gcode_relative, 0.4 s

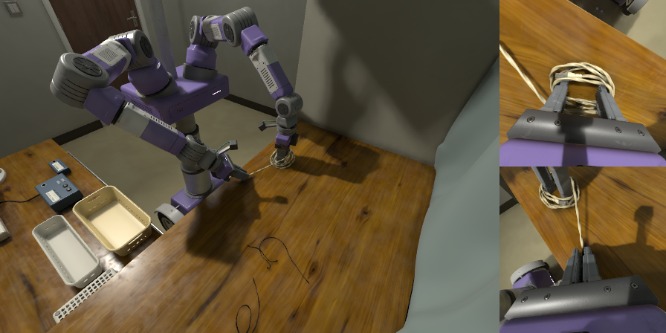R 495 -150 21, 36 62 -70, 87 -50 0, 9. L 551 30 12, 0 0 -100, -25 97 0, 52. Camera 867 -599 579, -45 59 -66, 80 61 0

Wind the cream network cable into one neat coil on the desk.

T1 G91 G1 X-4.6 Y-20.9 Z0.1 A-1.5 B0.9 C-1.5 S9.5
T2 G91 G1 X0.2 Y-0.2 Z0.0 A0.0 B0.0 C0.0 S57.5
